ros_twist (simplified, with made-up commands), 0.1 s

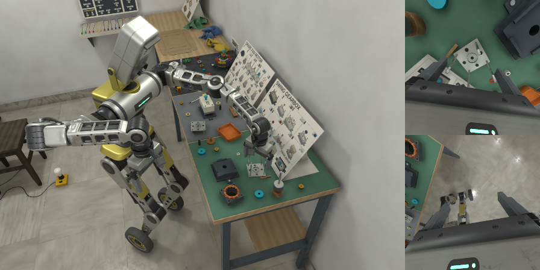R 380 -309 293, 0 0 -100, 0 -100 0, 110. L 607 125 66, -1 0 -100, -97 23 1, 110. Base. Camera 890 -758 1055, -40 63 -67, 86 50 -5

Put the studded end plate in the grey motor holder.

right_twist: {linear: {x: 0.000, y: 0.000, z: 0.000}, angular: {x: 0.00, y: 0.00, z: 0.00}}
right_gripper: {position: 0.110}
left_twist: {linear: {x: 0.000, y: 0.000, z: 0.000}, angular: {x: 0.00, y: 0.00, z: 0.00}}
left_gripper: {position: 0.082}
cmd_vel: {linear: {x: 0.000, y: 0.000}, angular: {z: 0.00}}
